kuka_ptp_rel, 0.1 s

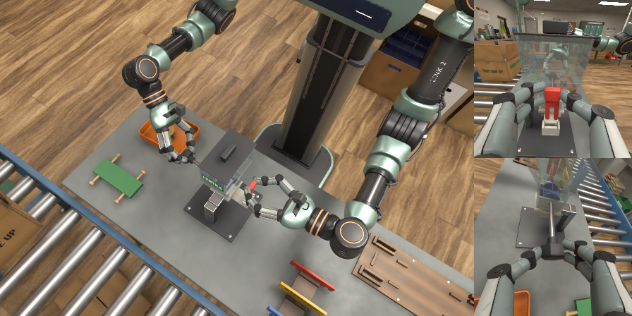R joints 4 17 97 63 -82 -5, 495 -165 942, 25 71 -66, 94 -1 34, 28, tips 0 -23 145, 12 21 146, -12 23 147. L joints 14 6 77 86 -91 1, 497 48 1008, 0 -99 -17, -100 0 0, 18, tips 0 17 144, 12 -18 146, -12 -18 146. Torso joints 822. Base. Camera 787 153 1725, -41 -22 -88, -56 83 5

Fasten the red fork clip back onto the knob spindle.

R: PTP_REL {A1 0.10, A2 -0.18, A3 -0.07, A4 -0.17, A5 -0.06, A6 0.00}
R: GRIP(13.8)
L: GRIP(3.3)
